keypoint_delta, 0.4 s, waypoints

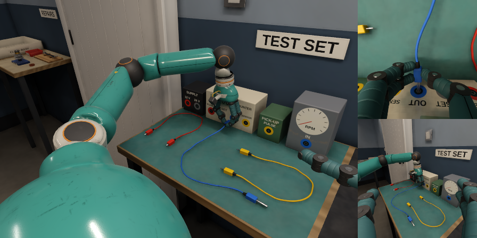R 245 229 287, -23 7 97, 97 -3 23, 126, tips 0 -75 146, 12 74 147, -12 74 147. L 150 463 754, 10 99 0, -69 7 72, 7, tips 0 13 145, 12 -11 146, -12 -11 146. Base. Camera 514, -2 51 86, 100 5 0

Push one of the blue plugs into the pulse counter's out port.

R500500500 L513500516505500495495501505t500475487i500521490m500520491
